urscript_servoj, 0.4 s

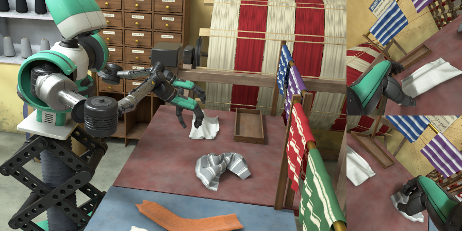R joints 92 44 -84 120 41 -75 71, 530 -55 936, 18 3 -98, 97 16 18, 28, tips 15 25 125, 21 68 125, 4 68 125, -13 69 122, -27 71 109. L joints 16 55 -13 130 21 -64 44, 528 254 900, 35 1 -94, -94 0 -35, 90, tips 15 6 124, 21 -99 126, 4 -99 125, -13 -100 122, -28 -97 106. Torso joints 210. Base. Camera 563 -1357 1513, -7 92 -39, 100 9 3
servoj([1.5972, 0.7638, -1.4742, 2.0901, 0.7129, -1.3057, 1.2418]) # right
rq_move(180) # right
set_thumb([0.015, 0.025, 0.125]) # right
set_index([0.021, 0.068, 0.125]) # right
set_middle([0.004, 0.068, 0.125]) # right
set_ring([-0.013, 0.069, 0.122]) # right
set_little([-0.027, 0.071, 0.109]) # right
servoj([0.2864, 0.9649, -0.2307, 2.2677, 0.3696, -1.1189, 0.7677]) # left
rq_move(15) # left
set_thumb([0.015, 0.006, 0.124]) # left
set_index([0.021, -0.099, 0.126]) # left
set_middle([0.004, -0.099, 0.125]) # left
set_ring([-0.013, -0.100, 0.122]) # left
set_little([-0.028, -0.097, 0.106]) # left
set_torso([0.210])
set_base([0.000, 0.000, 0.0000])

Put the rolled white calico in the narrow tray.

servoj([1.5964, 0.7642, -1.4746, 2.0899, 0.7123, -1.3046, 1.2420]) # right
rq_move(179) # right
servoj([0.2998, 0.9490, -0.2440, 2.2731, 0.3554, -1.1297, 0.7675]) # left
rq_move(17) # left
set_little([-0.028, -0.100, 0.104]) # left
set_base([0.000, 0.000, 0.0001])
